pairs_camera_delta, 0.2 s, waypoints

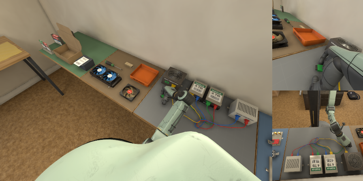R 202 55 881, -29 52 81, 5 -83 55, 31, tips 22 21 129, 22 90 130, 8 52 89, -13 48 79. Base. Head -42 54. Camera 743, 0 -59 -81

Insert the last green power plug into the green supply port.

position x=+8 y=-5 z=+4 rotation rx=-0.1 ry=-5.5 rz=-7.6 grip=+1 thumb thumb_x=-2 thumb_y=+0 thumb_z=+0 index index_x=+0 index_y=-1 index_z=+0 middle middle_x=+0 middle_y=+0 middle_z=+0 ring ring_x=+0 ring_y=+0 ring_z=+0 | base forward=+0 left=+0 turn_left=+0.0 | head pan=+0.7 tilt=+0.0
